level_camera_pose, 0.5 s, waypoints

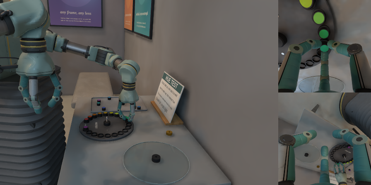R -266 237 543, 0 100 0, -21 0 98, 39, tips 0 -28 147, 24 14 147, -24 14 147. L -33 454 923, 0 100 0, 55 0 83, 16, tips 0 15 146, 14 -8 146, -14 -8 146. Base. Camera 491, 1 33 94, 100 -5 0
R433559386500600500479500598039t500500500i500500500m500500500 L492614481500600500555500583016t500500500i500500500m500500500 B500500500

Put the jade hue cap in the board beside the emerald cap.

R433559386500600500480500598040 L492615481500600500555501583002t500501500i499500500m501500500
